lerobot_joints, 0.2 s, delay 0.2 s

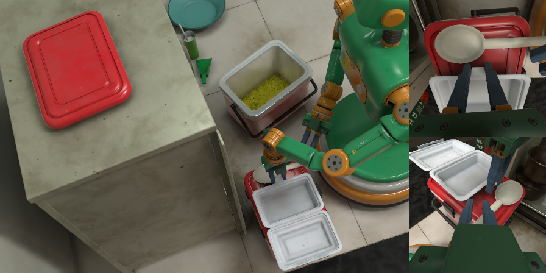R joints -13 24 -53 107 -28 -24 40, 290 41 284, 64 58 -50, 65 -76 -5, 17. L joints 55 9 -79 63 -127 83 -32, 381 69 256, 0 10 -99, -100 -6 0, 25. Torso joints 301. Camera 570 688 1807, -1 -48 -88, -95 28 -15
{"right_j1.pos": -13.4, "right_j2.pos": 24.0, "right_j3.pos": -53.4, "right_j4.pos": 107.2, "right_j5.pos": -28.5, "right_j6.pos": -23.8, "right_j7.pos": 39.6, "right_grip.pos": 21, "left_j1.pos": 54.6, "left_j2.pos": 8.7, "left_j3.pos": -78.9, "left_j4.pos": 63.1, "left_j5.pos": -127.1, "left_j6.pos": 83.5, "left_j7.pos": -31.9, "left_grip.pos": 31, "t1.pos": 301.3}

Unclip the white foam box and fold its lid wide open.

{"right_j1.pos": -24.6, "right_j2.pos": 15.3, "right_j3.pos": -47.8, "right_j4.pos": 116.4, "right_j5.pos": -26.6, "right_j6.pos": -44.2, "right_j7.pos": 44.9, "right_grip.pos": 63, "left_j1.pos": 54.6, "left_j2.pos": 7.4, "left_j3.pos": -79.0, "left_j4.pos": 61.9, "left_j5.pos": -127.2, "left_j6.pos": 83.2, "left_j7.pos": -31.7, "left_grip.pos": 0, "t1.pos": 301.3}
